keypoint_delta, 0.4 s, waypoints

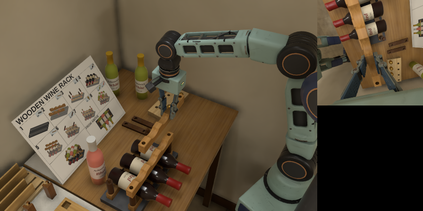R 38 837 811, 1 100 0, -86 0 51, 23. Base. Camera 1070, 0 71 71, 100 0 0

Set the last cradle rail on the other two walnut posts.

R411510451489500502507500494 B500500500
